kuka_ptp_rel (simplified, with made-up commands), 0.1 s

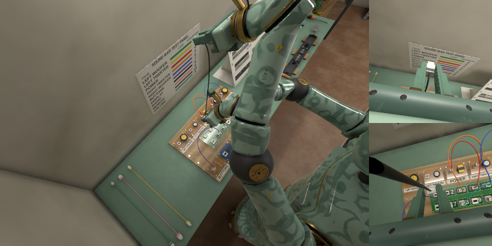R joints 111 -3 -78 74 99 -109 100, 613 93 216, 51 9 -85, 18 -98 0, 23. L joints 142 3 -64 47 94 -121 -95, 658 95 583, 83 14 -54, 16 -99 0, 17. Torso joints 198. Base. Camera 357 392 869, 40 -28 -87, -66 -75 -6

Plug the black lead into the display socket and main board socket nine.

R: PTP_REL {A1 0.00, A2 -0.07, A3 0.01, A4 -0.12, A5 0.01, A6 0.00, A7 -0.04}
R: GRIP(0.0)
L: GRIP(0.0)
